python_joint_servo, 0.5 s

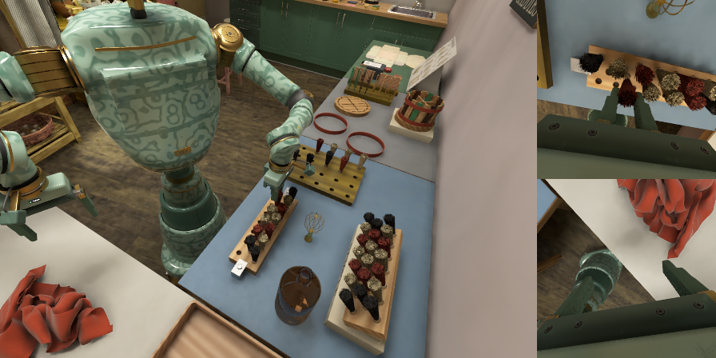R joints 118 83 -120 135 -123 100 -159, 312 -341 207, 1 0 -100, 0 -100 0, 110. L joints 59 36 -62 102 107 -125 126, 453 184 122, 1 1 -100, 44 -90 0, 24. Torso joints 413. Base. Camera 827 -158 710, -54 44 -72, 57 82 6
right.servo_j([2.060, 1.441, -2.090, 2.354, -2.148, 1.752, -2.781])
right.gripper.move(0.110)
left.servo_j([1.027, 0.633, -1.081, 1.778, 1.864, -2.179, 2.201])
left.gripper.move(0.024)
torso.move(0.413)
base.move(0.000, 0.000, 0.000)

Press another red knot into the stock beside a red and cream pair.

left.servo_j([0.990, 0.622, -1.076, 1.755, 1.807, -2.145, 2.161])
left.gripper.move(0.000)
